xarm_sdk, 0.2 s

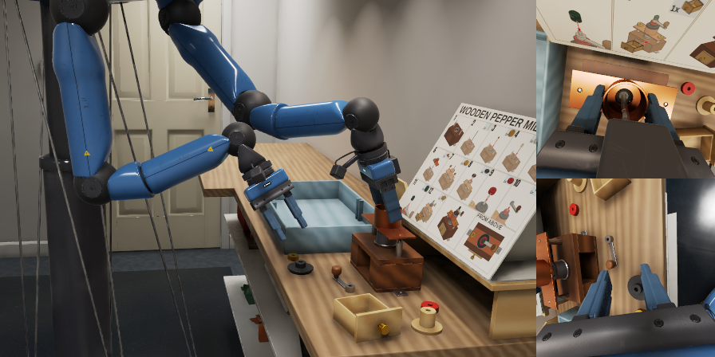R 509 -106 116, 58 -5 -81, -71 -53 -47, 42. L 698 -5 151, 30 17 -94, 49 -87 0, 59. Base. Camera 837 -1233 505, -31 92 -23, 94 33 2
right.set_servo_cartesian([509.0, -105.9, 116.3, -150.0, -20.0, -64.6])
right.set_gripper_position(383)
left.set_servo_cartesian([698.0, -4.8, 150.8, 180.0, -20.2, 29.6])
left.set_gripper_position(530)
base.move(0.0, 0.0, 0.0)

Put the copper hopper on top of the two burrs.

right.set_servo_cartesian([508.8, -105.6, 116.8, -150.0, -20.0, -64.6])
left.set_servo_cartesian([698.2, -4.9, 146.4, 180.0, -20.2, 29.7])
left.set_gripper_position(439)
base.move(0.0, -0.1, 0.0)
